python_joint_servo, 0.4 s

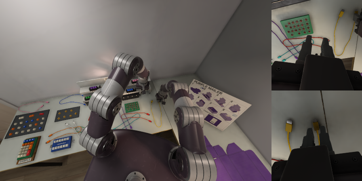R joints -10 76 13 58 2 29 -15, 557 -100 31, 5 3 -100, 39 -92 -1, 17. L joints -15 41 14 89 -1 33 19, 495 71 214, 4 -1 -100, 6 -100 1, 25. Torso joints 834. Base. Camera 16 16 901, 57 13 -81, 22 -97 0
right.servo_j([-0.169, 1.327, 0.225, 1.018, 0.039, 0.511, -0.269])
right.gripper.move(0.017)
left.servo_j([-0.270, 0.714, 0.253, 1.558, -0.010, 0.577, 0.340])
left.gripper.move(0.025)
torso.move(0.834)
base.move(0.000, 0.000, 0.000)

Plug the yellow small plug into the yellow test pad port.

right.servo_j([-0.168, 1.385, 0.219, 0.971, 0.040, 0.500, -0.272])
